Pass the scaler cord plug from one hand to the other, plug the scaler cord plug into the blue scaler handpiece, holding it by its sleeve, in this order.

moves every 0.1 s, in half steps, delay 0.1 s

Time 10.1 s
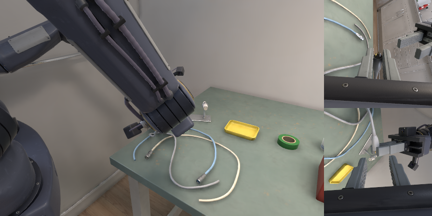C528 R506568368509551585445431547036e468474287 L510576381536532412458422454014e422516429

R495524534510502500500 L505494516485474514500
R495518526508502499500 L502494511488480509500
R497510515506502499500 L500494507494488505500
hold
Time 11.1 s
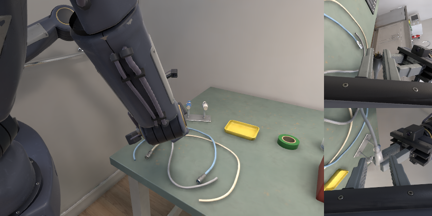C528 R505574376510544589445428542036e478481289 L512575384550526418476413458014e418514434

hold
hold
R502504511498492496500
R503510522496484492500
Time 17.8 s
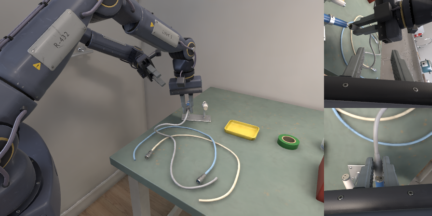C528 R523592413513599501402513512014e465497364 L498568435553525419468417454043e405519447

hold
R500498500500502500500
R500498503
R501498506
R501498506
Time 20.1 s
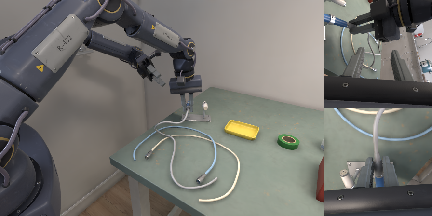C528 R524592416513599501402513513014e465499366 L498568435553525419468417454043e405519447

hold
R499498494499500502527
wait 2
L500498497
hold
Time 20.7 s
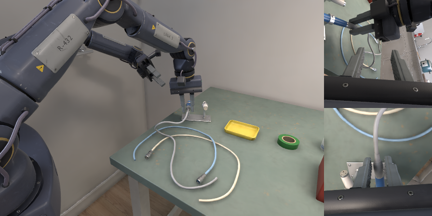C528 R524592415513599501402512513036e466499365 L498568435553525419468417454043e405519447

hold
R497490498
R494472498
R492450497
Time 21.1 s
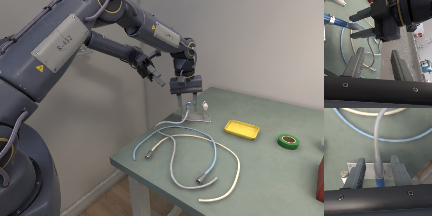C528 R523591415512599501402512513041e465498365 L498568435553525419468417454043e405519447

R489432492
R489422484e480462480
R489418474e478458476
R489426472
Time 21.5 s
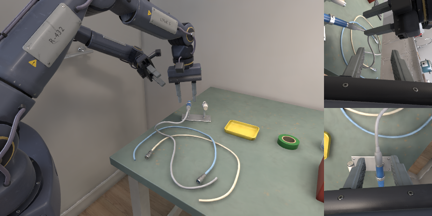C528 R521577413513599501402512513041e461489360 L498568435553525419468417454043e405519447

R491440476
R493460482
hold
hold
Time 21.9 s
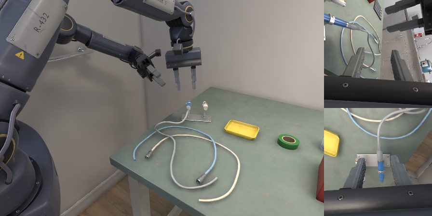C528 R520566409513599501402512513041e459484356 L498568435553525419468417454043e405519447

hold
R500498497
hold
R500496497
hold
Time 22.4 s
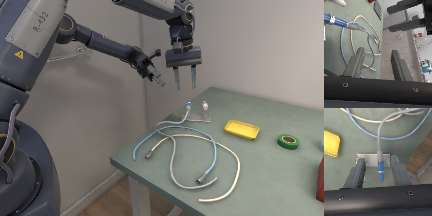C528 R520566409512599501402512513041e459484356 L498568435553525419468417454043e405519447

hold
hold
hold
hold
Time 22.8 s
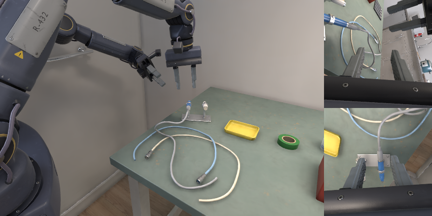C528 R520565409512599501402512513041e459484356 L498568435553525419468417454043e405519447

hold
hold
hold
hold
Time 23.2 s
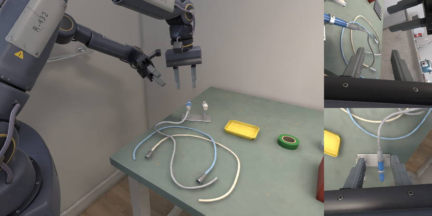C528 R520565409512599501402512513041e459484356 L498568435553525419468417454043e405519447

done
